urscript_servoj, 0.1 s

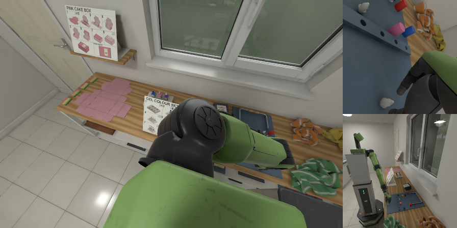R joints -62 16 40 -21 133, -450 -371 797, -33 25 -91, -63 -77 1, 14, tips 15 26 124, 15 68 125, 6 44 74, -10 40 66. Torso joints 861. Base. Head -72 56. Camera 71 -68 1604, 17 -53 -83, -95 -31 0
servoj([-1.0889, 0.2845, 0.7058, -0.3622, 2.3147])
rq_move(217)
set_thumb([0.015, 0.026, 0.124])
set_index([0.015, 0.068, 0.125])
set_middle([0.006, 0.044, 0.074])
set_ring([-0.010, 0.040, 0.066])
set_torso([0.861])
set_base([0.000, 0.000, 0.0000])
set_head([-1.2567, 0.9774])

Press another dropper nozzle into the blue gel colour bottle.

servoj([-0.9995, 0.2743, 0.5499, -0.2833, 2.2885])
set_thumb([0.015, 0.027, 0.124])
set_index([0.015, 0.067, 0.125])
set_ring([-0.010, 0.041, 0.065])
set_base([0.000, 0.000, 0.0006])
